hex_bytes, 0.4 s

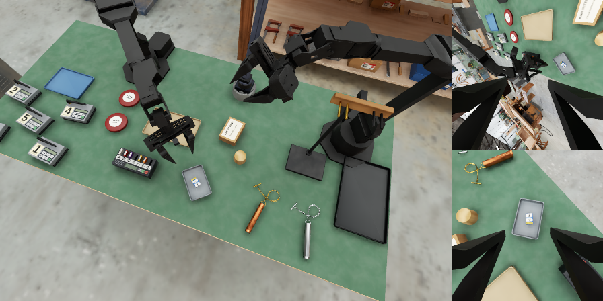R -134 635 260, 27 87 -41, -81 -2 -58, 60. L 39 425 347, -76 65 -7, 61 67 -43, 55. Camera 779, 1 92 40, 100 -1 0

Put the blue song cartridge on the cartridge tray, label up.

done
